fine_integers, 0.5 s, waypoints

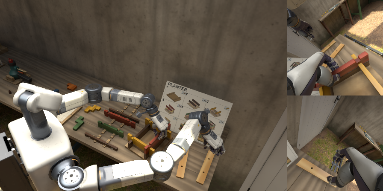R 747 -363 996, 0 0 -100, 41 -91 0, 54, tips 15 12 124, 24 81 125, 6 81 125, -10 40 66, -22 39 59. L 602 -103 954, -7 -2 -100, -24 97 -1, 8, tips 14 -33 124, 24 -56 125, 6 -56 124, -10 -43 56, -22 -42 51. Base. Camera -14 -735 1994, 47 60 -64, 80 -60 2
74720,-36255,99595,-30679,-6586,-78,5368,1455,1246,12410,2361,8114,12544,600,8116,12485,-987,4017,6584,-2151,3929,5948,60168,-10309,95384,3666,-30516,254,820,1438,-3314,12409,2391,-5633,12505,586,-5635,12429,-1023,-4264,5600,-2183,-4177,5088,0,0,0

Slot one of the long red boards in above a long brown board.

74773,-36286,99566,-30674,-6584,-71,5400,1465,1222,12409,2358,8132,12545,596,8133,12489,-993,4023,6490,-2097,3972,5880,60243,-10610,95052,3628,-30643,268,0,1576,-5754,11442,2140,-4365,12043,585,-4715,12010,-1061,-4217,5579,-2139,-4177,5075,-49,-19,0
